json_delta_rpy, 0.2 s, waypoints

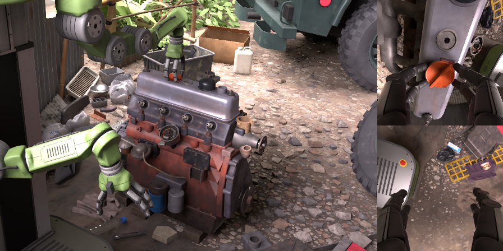R 365 41 2, 11 23 -97, 93 32 18, 126, tips 18 -74 147, 18 74 147, -18 74 147, -18 -74 147. L 40 797 110, 0 0 -100, 21 -98 0, 50, tips 19 33 147, 18 -34 147, -18 -33 146, -18 33 146. Camera 1099 -882 872, -45 77 -45, 85 52 5

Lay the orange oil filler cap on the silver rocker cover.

{"right": {"position": {"x": 0.0, "y": 0.1, "z": 0.0}, "rotation": {"roll": -0.1, "pitch": 0.1, "yaw": 0.0}}, "left": {"position": {"x": 0.0, "y": 0.1, "z": -0.1}, "grip": 0.43, "thumb": {"thumb_x": 0.0, "thumb_y": 2.5, "thumb_z": 0.0}, "index": {"index_x": 0.0, "index_y": -2.3, "index_z": 0.0}, "middle": {"middle_x": 0.0, "middle_y": -1.6, "middle_z": 0.0}, "ring": {"ring_x": 0.0, "ring_y": 2.3, "ring_z": 0.0}}}
